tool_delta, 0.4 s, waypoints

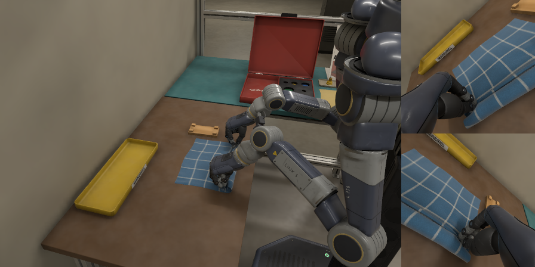R 130 639 853, 0 100 0, -96 0 29, 0, tips 15 40 125, 25 47 125, 6 49 126, -10 43 56, -22 42 51. L 71 639 647, 0 100 0, 96 0 -29, 0, tips 15 -41 126, 24 -49 125, 7 -50 127, -10 -43 56, -22 -41 51. Base. Camera 1508, 0 57 82, 100 0 0

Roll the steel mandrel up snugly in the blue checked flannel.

R500500501500500500522t500487500i498520502m500518500r500498506l500498506 L500499501500499501521t500514499i500484501m499484498r500503509l501503508 B500500500
